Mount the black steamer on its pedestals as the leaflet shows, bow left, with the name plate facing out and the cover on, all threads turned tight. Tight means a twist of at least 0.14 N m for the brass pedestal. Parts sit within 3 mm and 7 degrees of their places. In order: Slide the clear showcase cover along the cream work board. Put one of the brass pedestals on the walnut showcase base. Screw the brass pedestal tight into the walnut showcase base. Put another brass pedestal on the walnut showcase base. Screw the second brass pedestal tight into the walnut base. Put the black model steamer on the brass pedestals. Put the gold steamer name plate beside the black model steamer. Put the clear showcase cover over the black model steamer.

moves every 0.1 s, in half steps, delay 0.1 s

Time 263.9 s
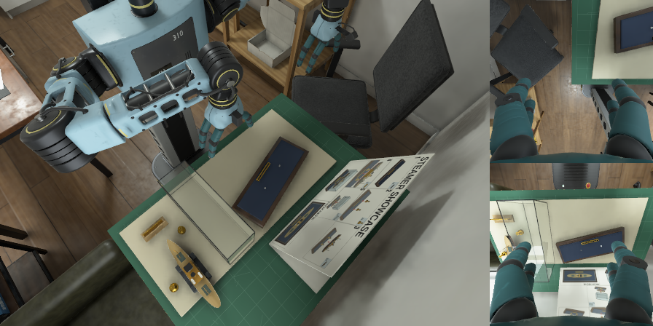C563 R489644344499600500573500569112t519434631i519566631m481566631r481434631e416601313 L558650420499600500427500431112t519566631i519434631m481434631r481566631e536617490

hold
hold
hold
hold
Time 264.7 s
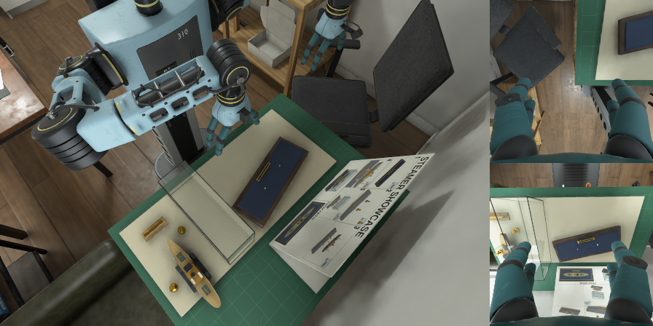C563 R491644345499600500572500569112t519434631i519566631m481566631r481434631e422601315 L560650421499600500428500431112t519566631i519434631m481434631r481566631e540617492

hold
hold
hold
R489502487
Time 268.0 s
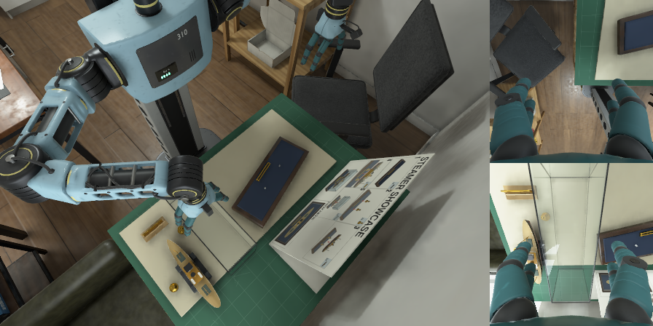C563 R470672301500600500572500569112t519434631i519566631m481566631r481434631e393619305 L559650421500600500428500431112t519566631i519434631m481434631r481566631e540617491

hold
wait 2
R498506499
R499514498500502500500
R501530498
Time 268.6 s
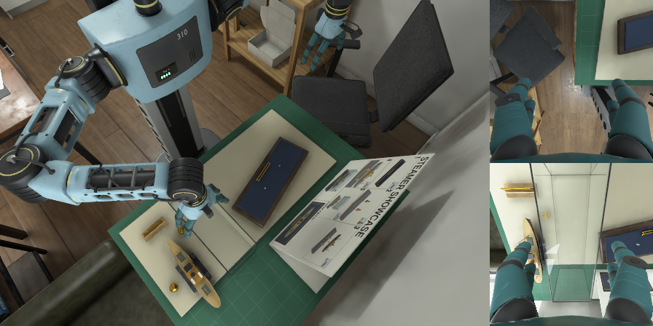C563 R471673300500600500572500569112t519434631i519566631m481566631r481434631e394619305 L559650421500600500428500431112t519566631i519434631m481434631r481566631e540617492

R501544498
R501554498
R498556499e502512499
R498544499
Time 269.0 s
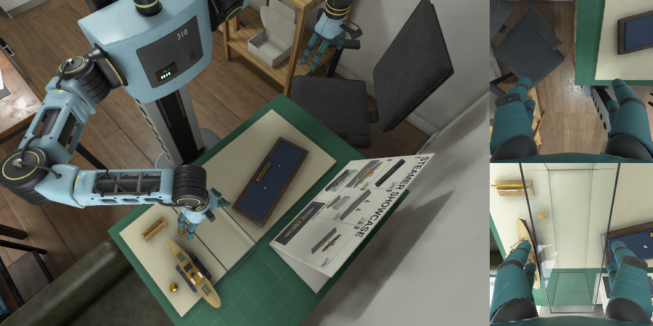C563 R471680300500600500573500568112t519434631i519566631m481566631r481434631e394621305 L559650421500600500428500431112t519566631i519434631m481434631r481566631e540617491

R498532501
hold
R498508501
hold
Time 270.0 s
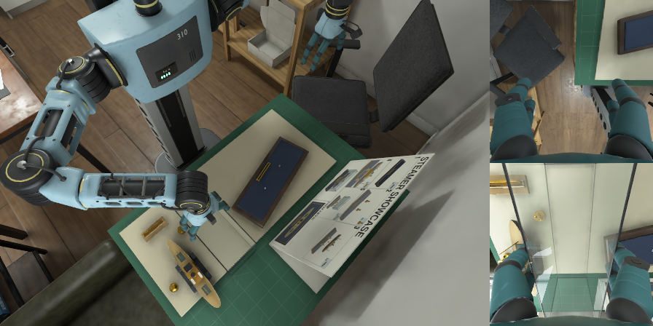C563 R471686300500600500573500568103t519441631i519560631m481561631r481440631e395623305 L559650421500600500428500431112t519566631i519434631m481434631r481566631e540617492

Rt500516504i500470505m500469505r500528505
Rt500527504i500455503m500452502r500541503
Rm500455501r500543501
R498498501
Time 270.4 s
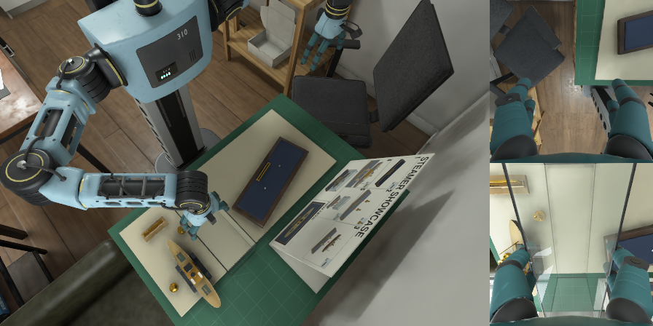C563 R471685300500600500573500568100t519442632i519558632m481558632r481442632e395622305 L559650421500600500428500431112t519566631i519434631m481434631r481566631e540617492

R498494501i500458501m500457501
R499490502500502500500
R504488509500508500500
R509486519500516500500
R513488527500524500500
R517494528500526500500
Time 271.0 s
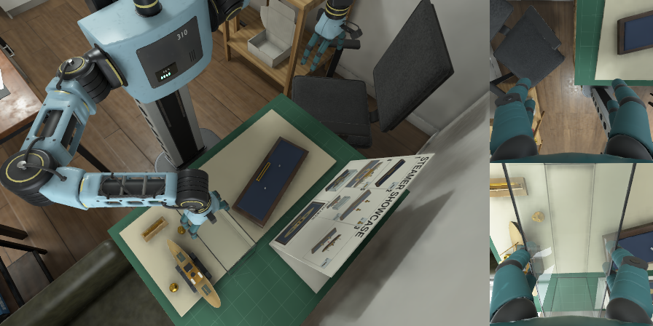C563 R472684301500600500576500566100t519442632i519558632m481558632r481442632e395622305 L559650421500600500428500431112t519566631i519434631m481434631r481566631e540617492

R514498523500522500500
R508504517500514500500
R502506509
hold
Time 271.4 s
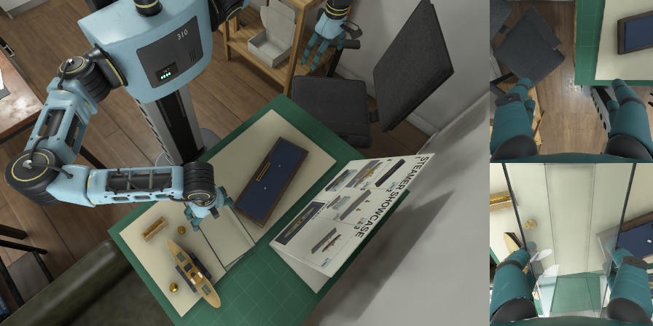C563 R474684305500600500583500555100t519442632i519558632m481558632r481442632e398622305 L559650421500600500428500431112t519566631i519434631m481434631r481566631e540617492

R499502502
hold
hold
R498498501
hold
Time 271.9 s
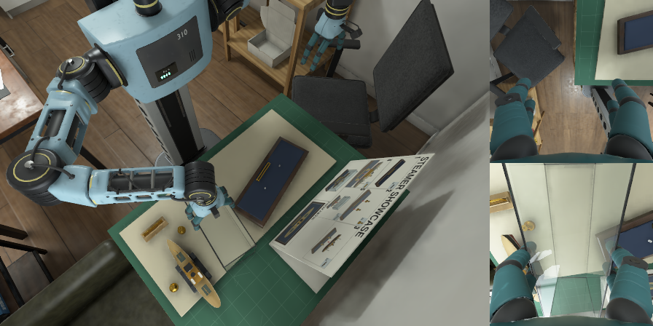C563 R475685305500600500584500554100t519442632i519558632m481558632r481442632e398622305 L559650421500600500428500431112t519566631i519434631m481434631r481566631e540617492

R498500501t500513502i500479503m500479503r500522503
R498498501t500499500i500499500m500499500r500499500
Rt500498500i500502500m500502500r500498500
R498496501t500496501i500504501m500504501r500496501
Rt500498501i500502501m500502501r500498501
R498494501
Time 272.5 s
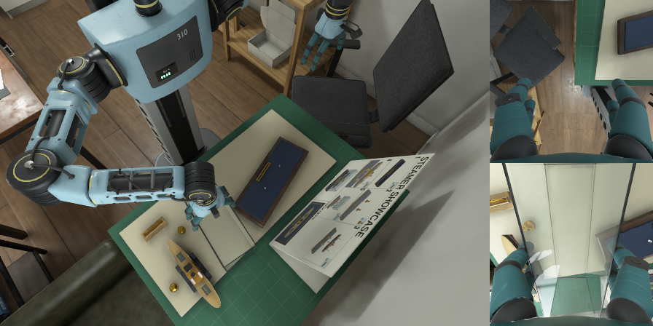C563 R474685305500600500584500555108t519437631i519562632m481562632r481437632e398622305 L559650421500600500428500431112t519566631i519434631m481434631r481566631e540617492

R498492501
R498486501r500502501
R498472501i500498501m500498501
R498452501r500503501
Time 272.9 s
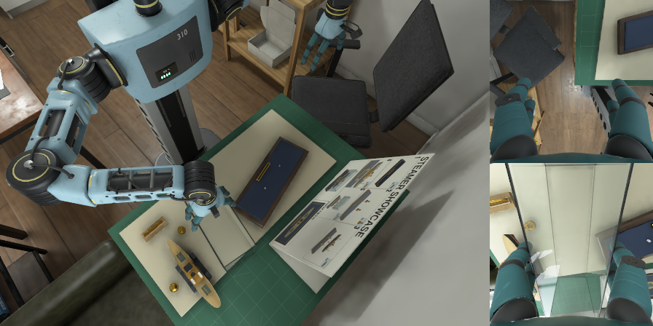C563 R474684305500600500584500555111t519436632i519564632m481564632r481436632e398622305 L559650421500600500428500431112t519566631i519434631m481434631r481566631e540617492

R498440501r500501500
R498442501t500499499i500502499m500501499r500499499
R498456499t500498499i500503499m500503499r500497499
Rr500497499
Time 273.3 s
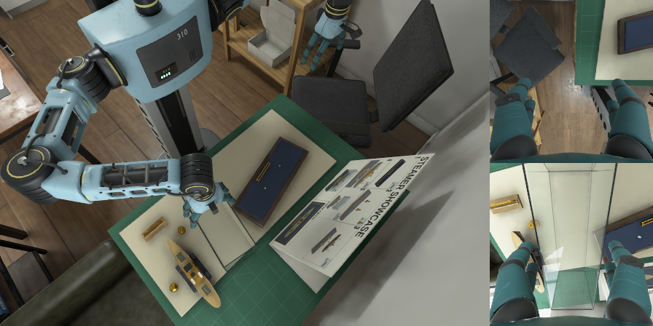C563 R474676305500600500584500555109t519437632i519562633m481562633r481438633e398620305 L559650421500600500428500431112t519566631i519434631m481434631r481566631e540617492

Ri500502499m500503499
Rt500499500i500502499
Rr500499499
hold
R498498501t500506500i500494500m500494500r500505500
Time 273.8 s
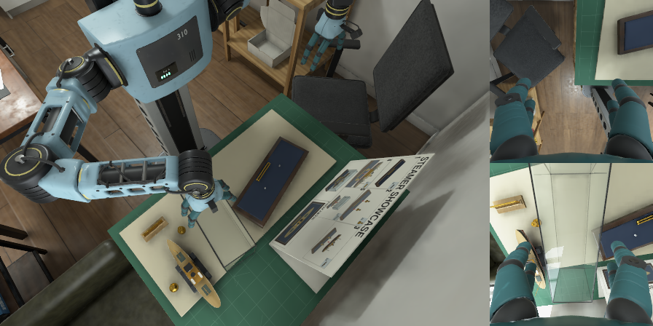C563 R474673305500600500584500555112t519434631i519566631m481566631r481435631e398619305 L559650421500600500428500431112t519566631i519434631m481434631r481566631e540617491

R494490500498490499500t500512500i500488500m500488500r500512500
R488480497497474497500r500512500e485488502
R475464493495446494500t500510499i500490499m500490499r500511499
R463450489494422492500t500510499i500490499m500490499r500510499
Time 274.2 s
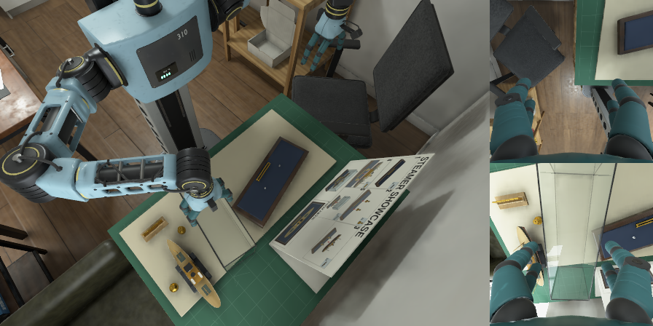C563 R474671305501600499579500561094t519445632i519555632m481555632r481445632e397618305 L559650421500600500428500431112t519566631i519434631m481434631r481566631e540617492

R451442488494400492500t500511500i500489500m500489500r500511500
R446442486495388490500t500512500i500488500m500488500r500512500
R439448487495382488500t500512500i500488500m500488500r500512500
R437456486498380487500t500512500i500488500m500488500r500512500e427506514
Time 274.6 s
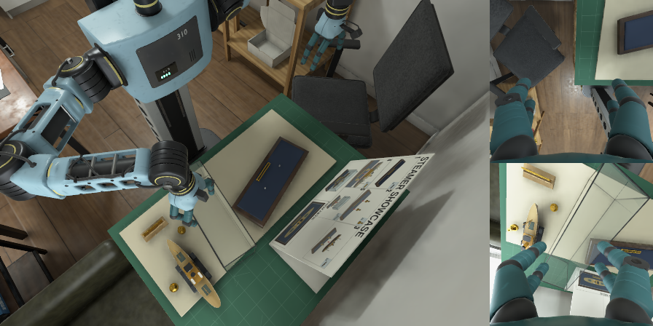C563 R466662303507600498535499594068t519459631i519543631m481543631r481457631e388617306 L559650421500600500428500431112t519566631i519434631m481434631r481566631e540617492

R435470486498382487500t500512500i500488500m500488500r500512500e429510517
R435486486499388487500t500512500i500488500m500488500r500512500e437516517
R443520488501406490500t500512500i500488500m500488500r500512500e443522517
R455554491502426494500t500505500i500488500m500488500r500511500
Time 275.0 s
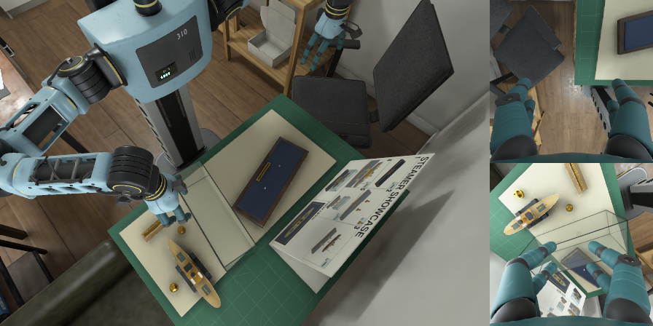C563 R457658300515599504471500596041t519473631i519530631m481530631r481471631e376619308 L559650421500600500428500431112t519566631i519434631m481434631r481566631e540617491

R472586496501452496500t500505500i500495500m500494500r500505500
R485606500t500501500i500498500
R494616500500490500500t500506498i500494498m500494498r500506498
R496618501t500501500i500499500m500499500r500501500
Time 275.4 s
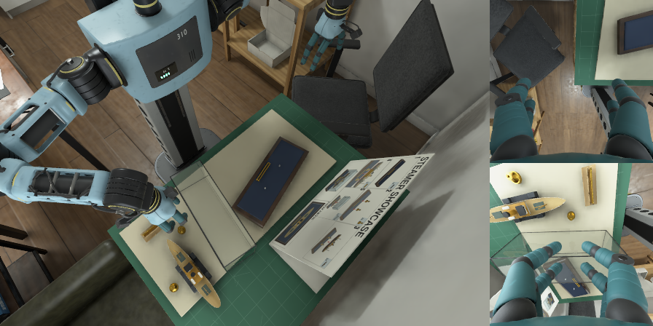C563 R452672300515598509446500584028t519479631i519523631m481522631r481478631e370623310 L559650421500600500428500431112t519566631i519434631m481434631r481566631e540617491

R496614501t500504499i500494498m500494498r500506498
R497606503t500506498i500490497m500490497r500510497
R497584503t500499501i500500501m500500501r500500501
R497560503t500497501
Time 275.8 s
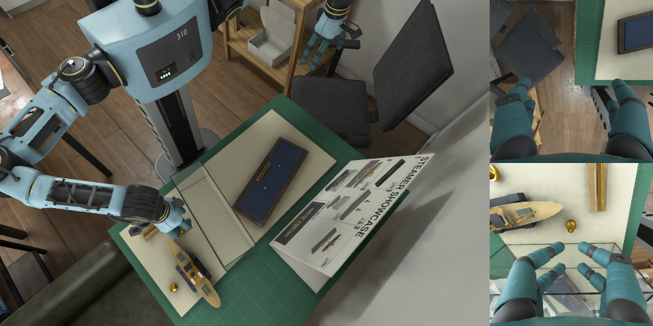C563 R452690299514599510446499584015t519484629i519515629m481515629r481485629e369628310 L559650421500600500428500431112t519566631i519434631m481434631r481566631e540617491

R498534501m500506502r500494502
hold
hold
Ri500501500
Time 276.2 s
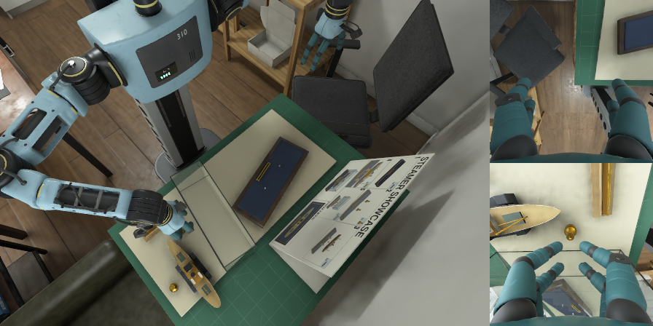C563 R452696300514599509446500584023t519480631i519519631m481520631r481480631e370630310 L559650421500600500428500431112t519566631i519434631m481434631r481566631e540617491

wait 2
R500506500
R500514500
R500528500e507500496
R500536500
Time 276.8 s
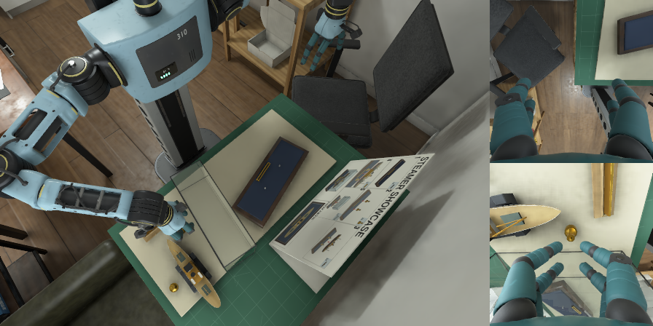C563 R452698299514599509446500584024t519480631i519520631m481520631r481480631e370630310 L559650421500600500428500431112t519566631i519434631m481434631r481566631e540617491

R500538500
R499534502
R499524502
R499514502
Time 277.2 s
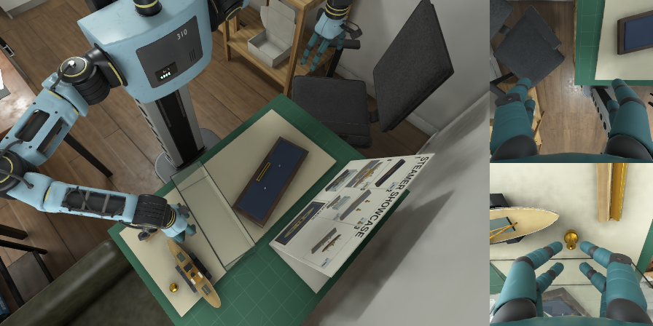C563 R452704299514599510446500584024t519480631i519520631m481520631r481480631e371631309 L559650421500600500428500431112t519566631i519434631m481434631r481566631e540617491

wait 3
R498500501
hold
hold
Rt500505500i500494500m500495500r500505500
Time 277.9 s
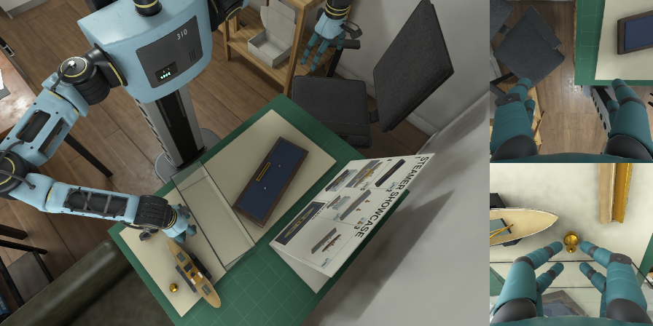C563 R452705299514599509446500584024t519480631i519520631m481520631r481480631e372631309 L559650421500600500428500431112t519566631i519434631m481434631r481566631e540617491

hold
Rm500495500r500505500
Rt500505500i500494500m500495500r500505500
Rt500505500i500494500m500495500r500505500
